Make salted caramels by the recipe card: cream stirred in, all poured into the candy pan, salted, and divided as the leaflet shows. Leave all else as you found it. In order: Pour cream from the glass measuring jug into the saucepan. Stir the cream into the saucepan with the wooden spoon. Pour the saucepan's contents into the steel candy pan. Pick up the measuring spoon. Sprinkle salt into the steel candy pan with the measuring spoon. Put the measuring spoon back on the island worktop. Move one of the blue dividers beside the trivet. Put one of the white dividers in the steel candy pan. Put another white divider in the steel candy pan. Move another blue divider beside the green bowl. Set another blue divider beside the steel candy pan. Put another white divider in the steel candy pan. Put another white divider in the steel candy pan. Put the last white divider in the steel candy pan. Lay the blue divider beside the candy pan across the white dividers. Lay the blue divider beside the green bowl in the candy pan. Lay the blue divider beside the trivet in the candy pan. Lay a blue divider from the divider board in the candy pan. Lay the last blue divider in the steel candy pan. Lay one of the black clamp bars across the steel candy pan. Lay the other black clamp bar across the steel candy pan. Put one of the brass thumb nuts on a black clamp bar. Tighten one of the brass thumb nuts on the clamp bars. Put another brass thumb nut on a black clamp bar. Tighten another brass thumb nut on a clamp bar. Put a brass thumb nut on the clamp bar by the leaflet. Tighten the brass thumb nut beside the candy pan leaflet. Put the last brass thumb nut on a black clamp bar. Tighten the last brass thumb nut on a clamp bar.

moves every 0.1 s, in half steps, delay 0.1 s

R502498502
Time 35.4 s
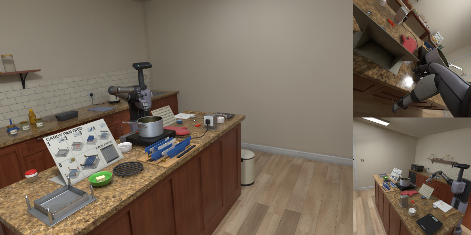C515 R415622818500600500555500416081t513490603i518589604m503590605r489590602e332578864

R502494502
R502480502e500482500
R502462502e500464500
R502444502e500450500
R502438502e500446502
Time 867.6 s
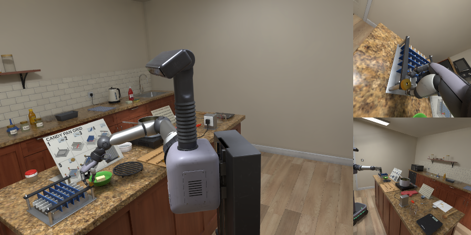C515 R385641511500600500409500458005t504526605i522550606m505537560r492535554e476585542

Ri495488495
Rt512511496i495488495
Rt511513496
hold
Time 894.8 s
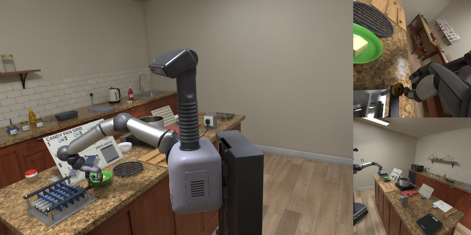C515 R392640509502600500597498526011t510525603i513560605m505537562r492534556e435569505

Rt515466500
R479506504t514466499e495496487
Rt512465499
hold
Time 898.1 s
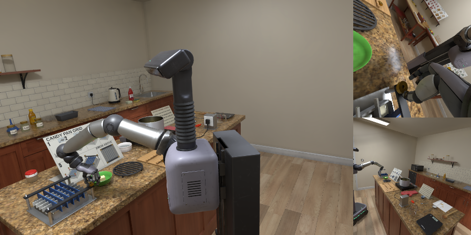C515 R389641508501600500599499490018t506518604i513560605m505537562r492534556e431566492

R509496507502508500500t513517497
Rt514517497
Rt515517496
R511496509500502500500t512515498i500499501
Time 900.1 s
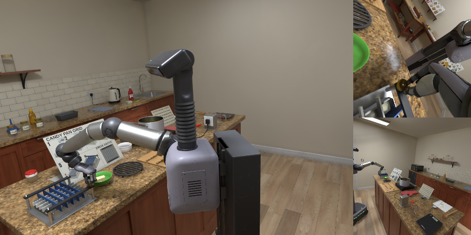C515 R388640508500600500599500485002t507526606i514543605m505537561r492534555e429569489

Rt507521493i503486494m500500497
Rm500500497r500500498
Rt504507498i502489495r500500498
Rm500500497r500500498
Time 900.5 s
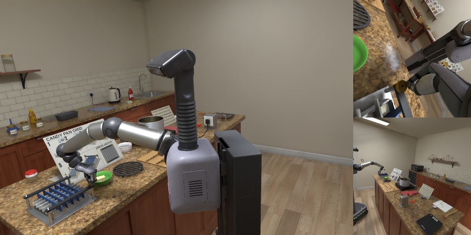C515 R388640507501600500599499484000t509540602i514540604m505537557r492534552e429569489

Rr500500498
Rm500500498r500500498
Rm500500498r500500498
R498498502r500501498
Rm500501498
hold
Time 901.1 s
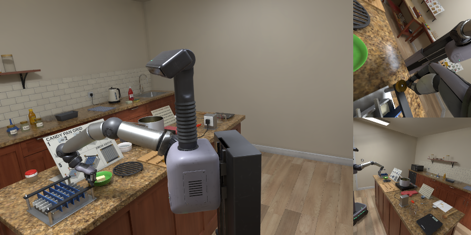C515 R388640507501600500599499484000t508541602i516540605m505537554r492534548e429569489

Rr499501499
hold
Rr500501499
hold
Rt505497502i499497499m500500499r500501499
Rt504496501i500498499m500500501r500500501
Rm500499503r500499502
Rt503498500m500499504r500499503
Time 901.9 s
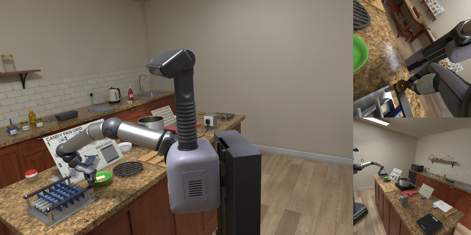C515 R388640507501600500599499484000t508539603i515541605m505538552r491536547e429569489

Rt503503499i502493498
Rt504507497i502489495m500501500
Rm500501498r500501499
Rr500501498
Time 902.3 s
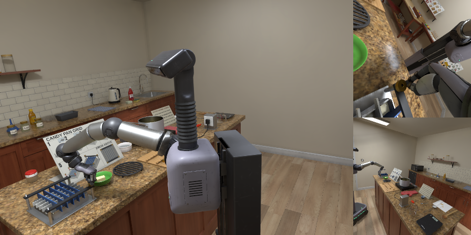C515 R388640507501600500599499484000t510540601i515540605m505537556r491535549e429569489

Rt505506499i502488495m500500498
hold
Rr500500499
Rt506506498
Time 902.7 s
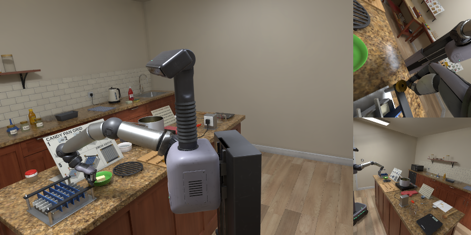C515 R388640507501600500599499484000t508542601i515540605m505538553r491536548e429569489

hold
Rt505497502i499497499m500500499
Rt504497502m500500501r500500501
Rt504497501i500497499m500499502r500499502
Rm500499503r500499503
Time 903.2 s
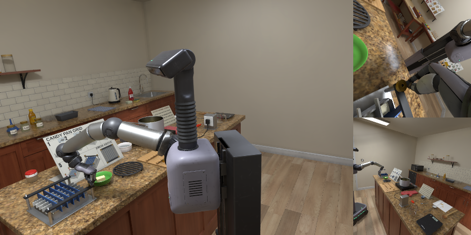C515 R388640507501600500599499484000t507540602i515540605m505538553r491536547e429569489

Ri501497499
Ri501497499m500500502
Rt504498500r500500501
Ri501497499
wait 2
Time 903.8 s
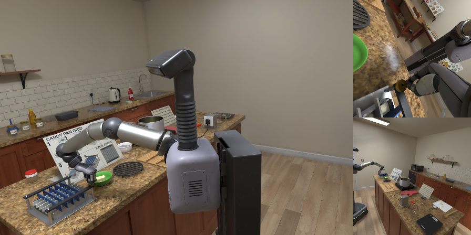C515 R388640507501600500599499484000t508538602i517541605m505537557r491535550e429569489

hold
hold
hold
hold
hold
Rt502498501
hold
hold
hold
hold
hold
hold
hold
hold
hold
hold
hold
hold
hold
hold
hold
Rt502499500
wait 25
R500492502
R500484502e499494490
R500478502e501490486
R500476502i500497499e501490486
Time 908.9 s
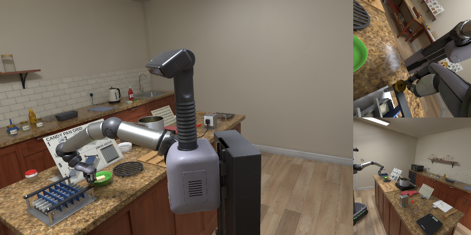C515 R388639508501600500599499484000t508538601i517540605m505537557r491535550e429568489

R500482500500498500500i500501500
R502490498
hold
hold
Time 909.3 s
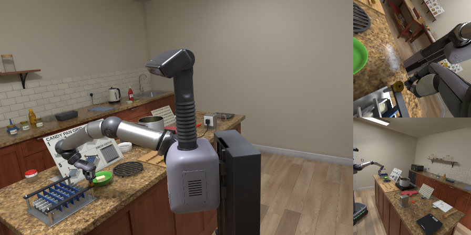C515 R388636508501600500599499485000t508537601i517538604m505537557r491535550e429567487

Rt502500500
Ri501502501
hold
R500498498
R496500498
R496502498
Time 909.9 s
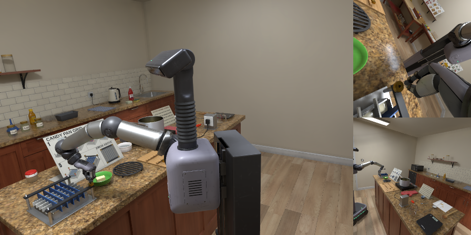C515 R388636508501600500599499485000t508537601i518539605m505537557r491535550e429567487

hold
hold
hold
hold
R500498502502466502500t502499501
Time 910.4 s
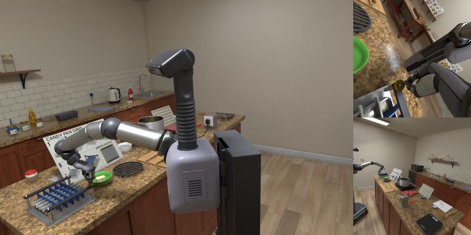C515 R387637508501600500599499485000t508537601i518539605m505537557r491535550e429568487

R498498504502432502500t502493502i499507502m500500502r500499502
R496498504500408502500t502483502i498518503m500500504r500499504
R496498504500404500500t502479502i498523502m500500505r500499504
R495498506500404500500i498518500r500500503
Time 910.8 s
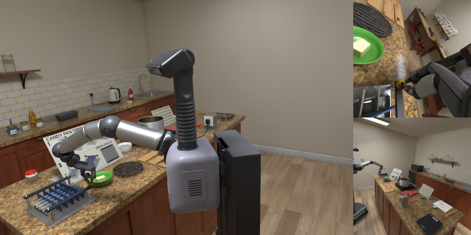C515 R386637509500600500597500525004t510527603i517549607m505537560r492534553e429565482

R495498506502404500500t501492500i499511498e524450466
R495498506502404500500t501497500i498504499r500500501
R496498504502402500500i498501499
R496498504500402500500
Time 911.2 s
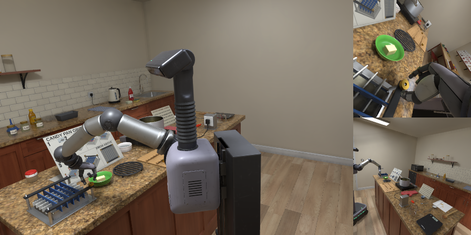C515 R385637510500600500565500576022t511515604i514563606m505537562r491534555e433557476

R496496504500404500500
R498496502500404500500t501501501i499500500e539450494
R500498500502404502500
R502498498500404502500
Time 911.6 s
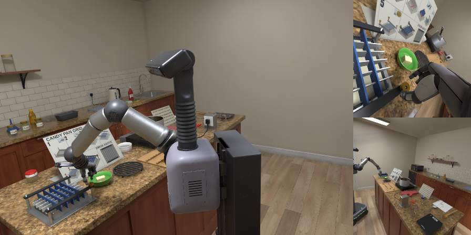C515 R384637511500600500510500600022t512515604i513563606m505537562r492534556e439548473

R502498498500404502500e536462506
R500498496500404500500
R500498496500404500500
R502498498500404500500
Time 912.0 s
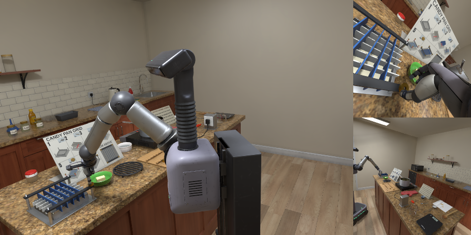C515 R384637511500600500451500587022t512516605i513563606m505537562r492534556e446540474

R502498498500404500500
R502498496500404500500e487512468
R502498496500404500500
R501498494500404500500
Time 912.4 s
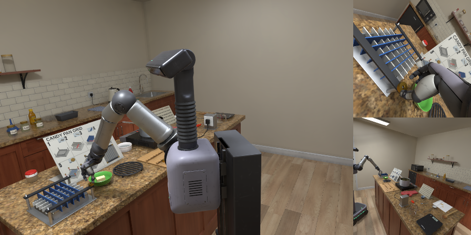C515 R384637511500600501410500544021t512516605i513563606m505537562r492534556e447539472

R500498496498404502500
R500498500498404502500
R502498500500404502500
R502498498500404500500
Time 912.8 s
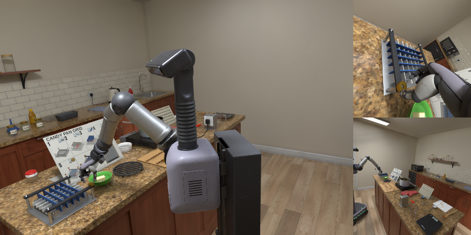C515 R384637511500600500401500485021t512516605i513563606m505537562r492534556e445541478

R502498496500404500500
R502498498500404500500
R502500498500410500500
R502508500500438500500
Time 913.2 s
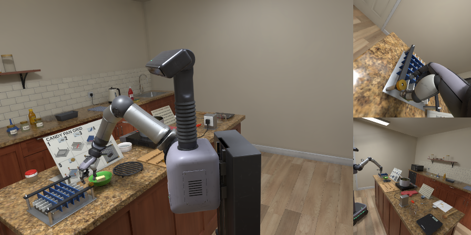C515 R384637511499600501427500431021t512516605i513563606m505537562r492534556e442547488

R502516498
R502518496500492500500
R502516496
R500512498
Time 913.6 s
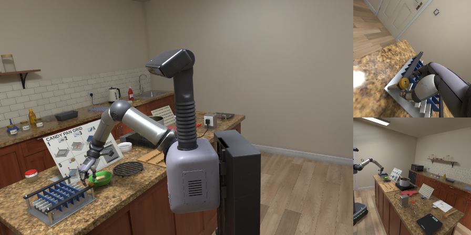C515 R384640511499600500443500418021t512516605i513563606m505537562r492534556e439552492

R500508498
R500504498
hold
hold
hold
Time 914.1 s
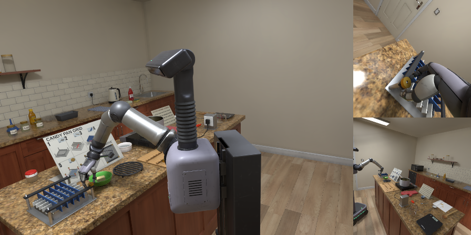C515 R384642511499600500443500418021t512516605i513563606m505537562r492534556e438553492

hold
hold
hold
Ri500500499
hold
hold
Ri500499500
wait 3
R507496495500500498500
R511496493498502498500
R511496493i500500501
